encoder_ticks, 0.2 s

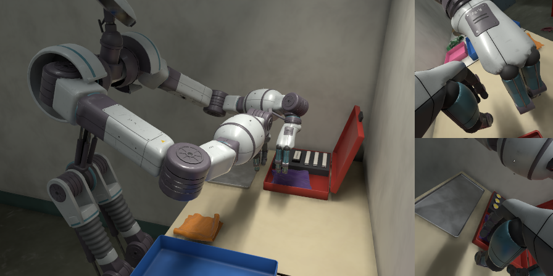R joints 88 18 -85 100 75 -55 -11, 572 224 158, 4 0 -100, 0 100 0, 34, tips 21 31 153, 29 85 155, 6 85 154. L joints 59 46 -37 95 89 -84 -55, 664 235 159, -1 0 -100, -5 100 0, 34, tips 21 -31 153, 30 -85 154, 6 -86 155. Torso joints 512. Base. Camera 805 -1062 802, -31 87 -38, 94 33 0
3048,2249,1077,3185,2899,1425,1923,34,21,31,153,29,85,155,6,85,154,2715,2570,1631,3134,3065,1097,1419,34,21,-31,153,30,-85,154,6,-86,155,512,0,0,2048

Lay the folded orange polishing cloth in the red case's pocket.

3048,2314,1073,3239,2915,1428,1911,44,21,26,153,29,90,155,6,90,154,2721,2545,1604,3166,3042,1117,1471,44,21,-27,153,30,-90,154,6,-90,155,512,0,0,2048
